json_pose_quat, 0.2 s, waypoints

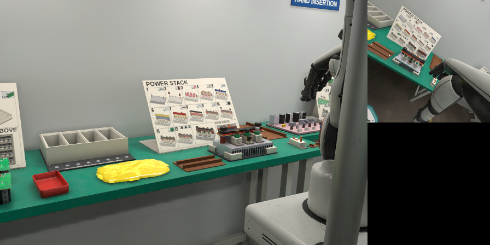R 364 -250 240, 0 0 -100, 100 0 0, 136, tips 21 -16 175, 30 148 177, 6 149 178, -18 150 173, -40 147 146. Base. Camera -402 628 398, 88 -42 -22, -43 -90 2
{"arm": {"position": [0.364, -0.250, 0.240], "rotation": [0.001, -0.707, -0.707, 0.001], "gripper": 0.136, "thumb": [0.021, -0.016, 0.175], "index": [0.030, 0.148, 0.177], "middle": [0.006, 0.149, 0.178], "ring": [-0.018, 0.150, 0.173], "little": [-0.040, 0.147, 0.146]}, "base": [0.000, 0.000, 0.000]}

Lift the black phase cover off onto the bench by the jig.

{"arm": {"position": [0.364, -0.251, 0.239], "rotation": [0.000, -0.707, -0.707, 0.000], "thumb": [0.021, -0.015, 0.175]}, "base": [0.033, -0.009, 0.052]}
